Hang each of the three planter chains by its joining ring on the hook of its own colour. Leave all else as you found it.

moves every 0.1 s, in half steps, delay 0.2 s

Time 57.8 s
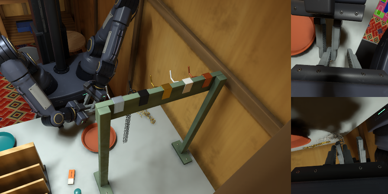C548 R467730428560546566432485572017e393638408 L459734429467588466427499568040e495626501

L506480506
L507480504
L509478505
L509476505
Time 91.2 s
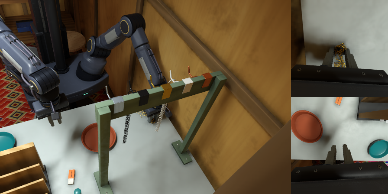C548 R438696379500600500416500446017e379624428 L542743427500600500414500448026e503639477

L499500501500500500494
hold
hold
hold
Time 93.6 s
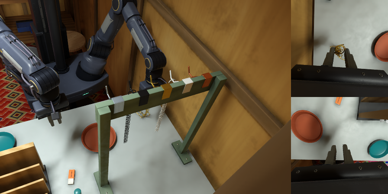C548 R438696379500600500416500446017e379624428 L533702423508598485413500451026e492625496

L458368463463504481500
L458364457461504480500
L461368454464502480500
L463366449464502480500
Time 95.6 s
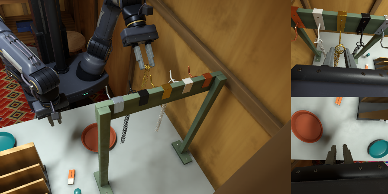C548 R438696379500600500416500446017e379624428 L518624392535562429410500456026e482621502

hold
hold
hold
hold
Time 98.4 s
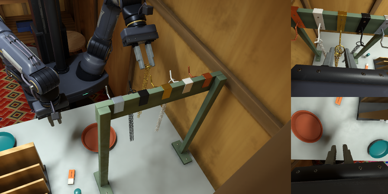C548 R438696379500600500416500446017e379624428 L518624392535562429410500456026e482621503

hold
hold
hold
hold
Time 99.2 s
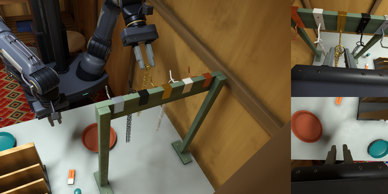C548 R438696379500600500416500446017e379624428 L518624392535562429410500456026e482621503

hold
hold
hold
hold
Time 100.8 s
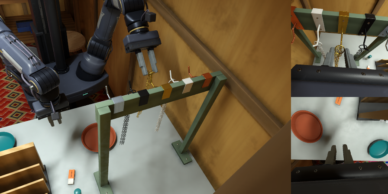C548 R439696379500600500416500446017e379624428 L521627388536561430411501455026e482621499

L505520489497500497500
L504516487491500495500
L504510487483500492500
L505506489477500489500
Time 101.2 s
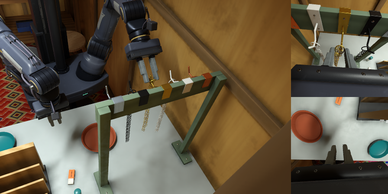C548 R438696379500600500416500446017e379624428 L523632384536560429411500455026e483622498

L504504490477500489500
L501502493481500491500
L499500499489500495500
L499498501
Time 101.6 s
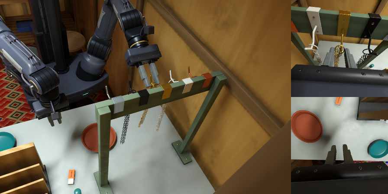C548 R438696379500600500416500446017e379624428 L524634381539547421411500455026e483621502

hold
hold
hold
hold
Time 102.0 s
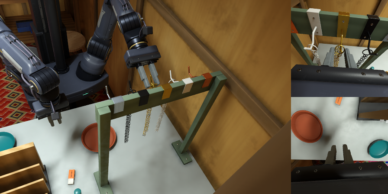C548 R438696379500600500416500446017e379624428 L524634381540543419411500455026e482621504

hold
hold
hold
hold
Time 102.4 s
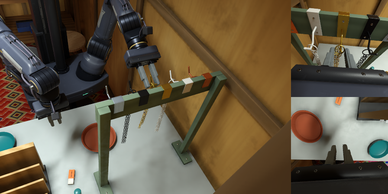C548 R438696379500600500416500446017e379624428 L524634381540543419411500455026e482621504

hold
hold
hold
hold
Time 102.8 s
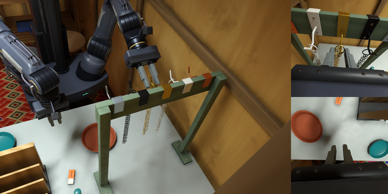C548 R438696379500600500416500446017e379624428 L524634381540543419411500455026e482621504

hold
hold
hold
hold
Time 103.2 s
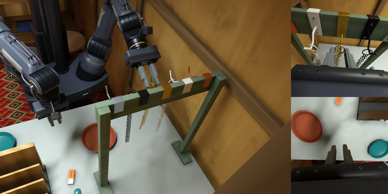C548 R438696379500600500416500446017e379624428 L524634381540543419411500455026e482621504

hold
hold
hold
hold
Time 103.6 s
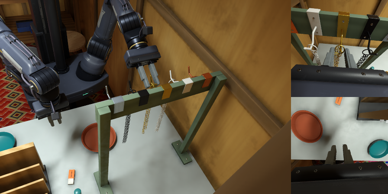C548 R438696379500600500416500446017e379624428 L524634381540543419411500455026e482621504

hold
hold
L499498501500500500516
hold
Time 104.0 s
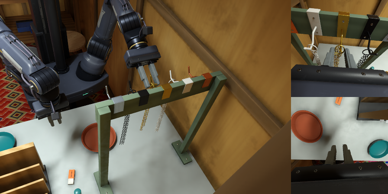C548 R438696379500600500416500446017e379624428 L524634381540543419411500455026e482621504

hold
hold
hold
hold
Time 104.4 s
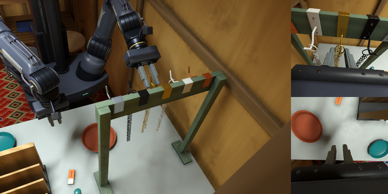C548 R438696379500600500416500446017e379624428 L524634381540543419411500455032e482621504

hold
hold
hold
hold
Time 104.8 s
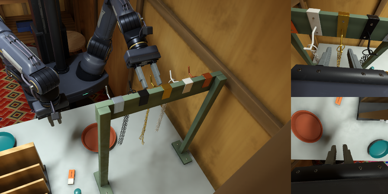C548 R438696379500600500416500446017e379624428 L524634381540543419411500455042e482621504

L492490520500500500518
L483482539
L474476553
L472478559
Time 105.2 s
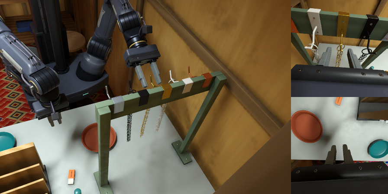C548 R438696379500600500416500446017e379624428 L523632384540543419411500455042e482620507

L468484569
L464488576
L466490567
L473494552
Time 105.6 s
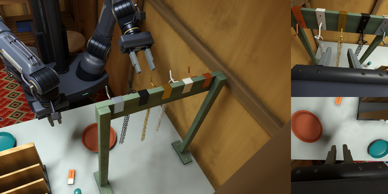C548 R438696379500600500416500446017e379624428 L516629398540543419411500455042e484621521

L485498527
hold
hold
hold
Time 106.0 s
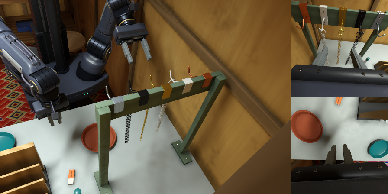C548 R438696379500600500416500446017e379624428 L513628404540543419411500455060e485622527

hold
hold
hold
hold
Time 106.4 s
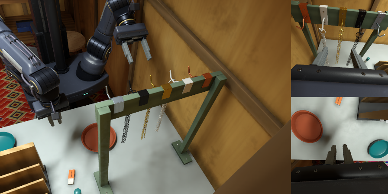C548 R439696379500600500416500446017e379624428 L513628404540543419411500455060e485622527

hold
hold
hold
hold
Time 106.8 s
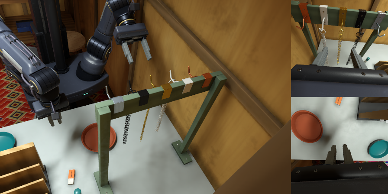C548 R438696379500600500416500446017e379624428 L513628404540544419411500455060e485622527

hold
hold
hold
hold
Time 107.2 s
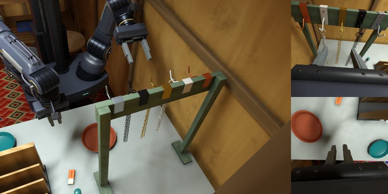C548 R438696379500600500416500446017e379624428 L513628404540544419411500455060e485622527

hold
hold
hold
hold
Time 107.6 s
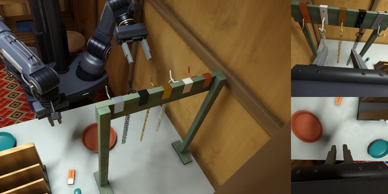C548 R438696379500600500416500446017e379624428 L513628404540544419411500455060e485622527

hold
hold
hold
hold
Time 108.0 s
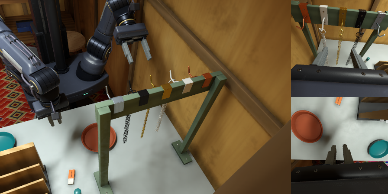C548 R438696379500600500416500446017e379624428 L513628404540544419411500455060e485622527

hold
hold
hold
hold
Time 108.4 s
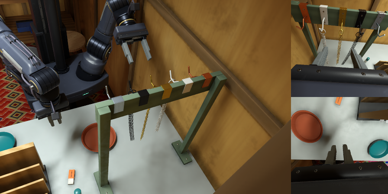C548 R438696379500600500416500446017e379624428 L513628404540544419411500455060e485622527

hold
hold
hold
hold
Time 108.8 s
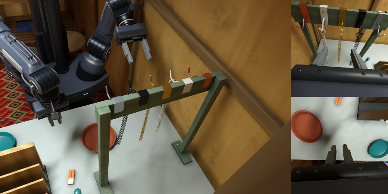C548 R438696379500600500416500446017e379624428 L513628404540544419411500455060e485622527

done
